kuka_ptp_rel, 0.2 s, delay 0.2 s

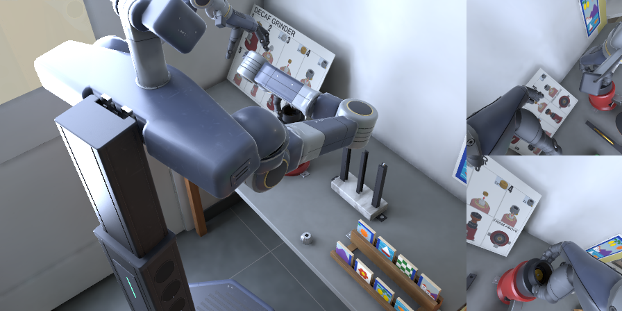R joints 7 74 -86 94 38 -107 105, 479 3 981, 1 1 -100, 90 -44 0, 48, tips 16 16 124, 24 78 125, 6 79 125, -10 40 63, -21 39 57. L joints 49 68 -55 100 68 -89 3, 516 190 1094, 0 0 -100, -83 56 0, 96, tips 15 12 123, 21 -106 124, 4 -106 125, -13 -107 122, -28 -104 102. Torso joints 622. Base. Camera -432 -672 1981, 48 50 -72, 65 -75 -8

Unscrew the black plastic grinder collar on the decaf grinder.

R: PTP_REL {A1 8.52, A2 1.53, A3 -1.79, A4 2.31, A5 6.24, A6 17.46, A7 -23.05}
R: GRIP(33.1)
R: SET_ring({ring_x 0.1, ring_y -0.1, ring_z -1.9})
R: SET_little({little_x 0.7, little_y 1.1, little_z -1.2})
L: PTP_REL {A1 0.02, A2 0.03, A3 0.04, A4 -0.06, A5 0.06, A6 -0.01, A7 -0.06}
